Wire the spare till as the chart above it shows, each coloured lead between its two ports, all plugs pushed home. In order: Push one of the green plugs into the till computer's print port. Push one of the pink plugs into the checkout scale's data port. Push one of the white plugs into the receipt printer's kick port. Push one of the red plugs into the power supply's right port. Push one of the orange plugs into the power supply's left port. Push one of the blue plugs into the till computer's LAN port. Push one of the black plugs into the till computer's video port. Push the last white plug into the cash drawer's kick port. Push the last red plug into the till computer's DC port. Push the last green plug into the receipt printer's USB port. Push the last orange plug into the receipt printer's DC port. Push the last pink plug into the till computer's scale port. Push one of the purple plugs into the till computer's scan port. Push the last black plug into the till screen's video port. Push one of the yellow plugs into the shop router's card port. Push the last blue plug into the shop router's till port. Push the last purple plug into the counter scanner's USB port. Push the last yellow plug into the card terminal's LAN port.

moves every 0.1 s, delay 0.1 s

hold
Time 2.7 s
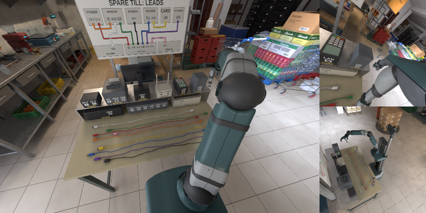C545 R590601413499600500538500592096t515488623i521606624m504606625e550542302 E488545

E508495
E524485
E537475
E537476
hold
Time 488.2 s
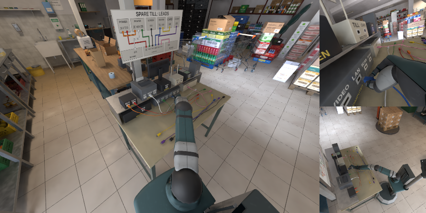C542 R539679486452558566581501559000t516535624i516558625m506539570e534604358 E472542

R497499504
R497500503
R497500503
R497500503500500500500
hold
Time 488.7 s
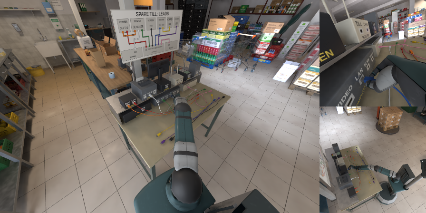C542 R537679488451558565580501559000t515535624i516558625m506539570e533607358 E472542

R498500501
hold
hold
R493501504500500502500
R488501506499500503500
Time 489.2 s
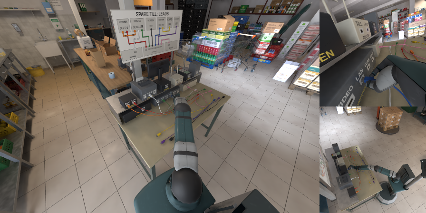C542 R537678488451558565580501559000t515535624i516559625m506539570e533608359 E472542

R486501507
R485500507500499501500
R484502506500498500500
R485503505
R487502505
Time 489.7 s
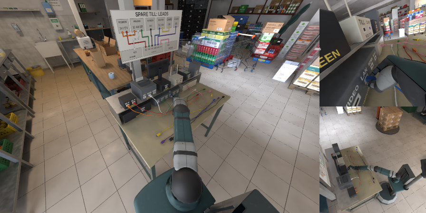C542 R533678490449557564580504560000t512539622i515563626m506539570e531611359 E472542

R489501507
hold
R489502505
R490502505
hold
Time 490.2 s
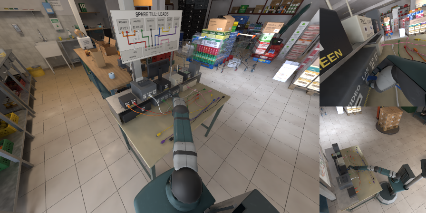C542 R533678491449557564580504560000t511540622i515563626m506539571e530612360 E472542

R491502505
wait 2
R494501503500500500500
R499501502
R500501501500501500500
R501501499
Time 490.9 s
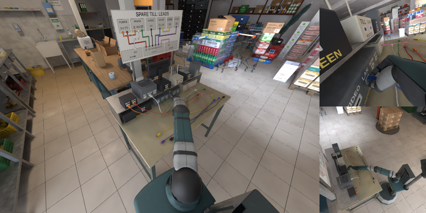C542 R534678491449557564580504560000t512539623i515562626m506539570e531612359 E472542

R501501499
R501500500
R501500500
hold
Rt504516494i503480493m500499501
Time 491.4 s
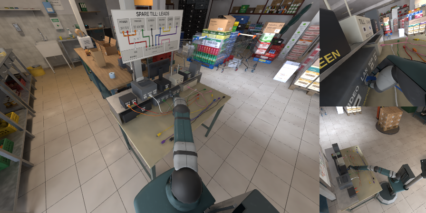C542 R535678490450557565581504559000t513538623i516561626m506539570e532611359 E472542

Rt501506498i501493498
Rt500499500i500501500m500501500
R500500499t500498500i500504500m500501499
R499500499t500496500i499506500
R499500500t501490500i499509499m500501501
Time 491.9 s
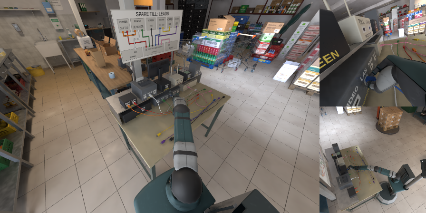C542 R535678490449557565581504559002t513535624i516564626m506539570e532611359 E472542

Rt501490500i499506499m500503503
Rt502493501i500502500
Ri500499500m500503502
hold
hold
R502498497m500501501
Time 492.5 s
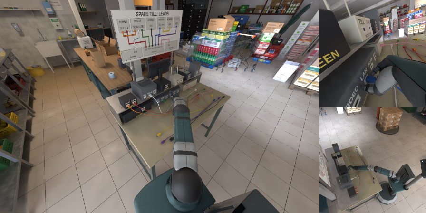C542 R535678490449557565580504559016t515525624i515570626m506543573e532611359 E472542

R505496494
R507494492500501500500
R508492490
R510491487500501499500
R511490486
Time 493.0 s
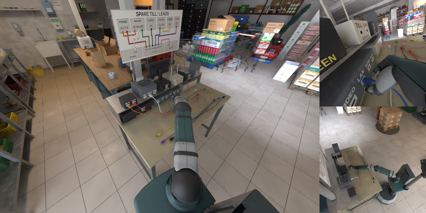C542 R537676487450557565581504558016t515525624i515569626m506543574e533604358 E472542

R510491487500501499500
R508493489
R505496494
R502498498499500500500
hold
